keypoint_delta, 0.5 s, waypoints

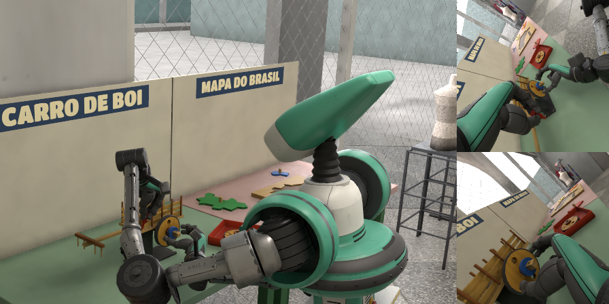R -122 713 1628, -75 2 66, 65 -10 75, 57, tips 15 11 124, 24 83 125, 6 83 125, -10 41 61, -22 40 55. L -190 595 1483, -26 94 21, -57 3 -82, 2, tips 14 -38 124, 23 -52 125, 6 -57 125, -10 -43 56, -22 -42 51. Camera 817, 1 27 96, 100 -4 0

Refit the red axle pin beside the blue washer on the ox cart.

R546498466498501496504501502t500498500i500501500m500501500r500499504l500499504 L530514587529507504524505496t501486495i500501500m500511495r500500500l500500500
